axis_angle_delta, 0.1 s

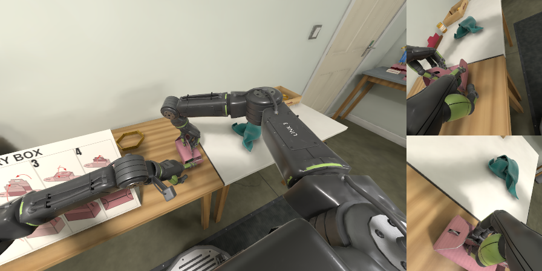R 539 -146 71, -2 29 -96, 5 -96 -29, 0, tips 16 38 124, 22 52 125, 4 53 125, -13 52 122, -27 50 108. L 363 -47 64, -4 1 -100, -52 85 3, 0, tips 31 -79 95, 27 -143 97, 5 -40 64, -10 -38 59, -22 -38 55. Base. Head -24 43. Camera 97 -34 545, 67 -30 -68, -41 -91 0

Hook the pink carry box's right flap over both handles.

right position: 0.0 -0.1 -0.3; rotation: 0.37 0.92 0.12 0.2; thumb: 0.1 1.9 -0.8; index: -0.1 -1.0 -0.4; middle: 0.0 -0.3 -0.1; ring: 0.0 -0.1 -0.1; little: 0.0 0.0 0.0
left position: 2.9 0.4 0.8; rotation: -0.68 -0.38 -0.63 4.8; index: 0.0 0.0 -0.1; middle: 0.0 0.0 0.1; ring: 0.0 0.0 0.0; little: 0.0 0.0 0.1
base: 0.0 0.0 0.0
